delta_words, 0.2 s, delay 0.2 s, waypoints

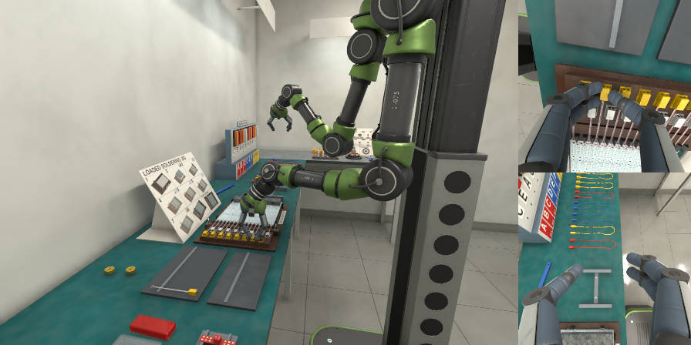R 117 110 1474, 14 78 61, 99 -7 -14, 62, tips 0 -40 146, 12 39 146, -12 39 147. L -21 437 866, -1 100 0, -99 -1 15, 7, tips 0 13 145, 12 -11 146, -12 -12 146. Base. Camera 481, 0 24 97, 100 0 0

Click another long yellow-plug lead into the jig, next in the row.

R right 0 tipaway 0 open 1t500500500i500500500m500500500 L up 4 open 2t500502500i500498500m500499500 B501499500
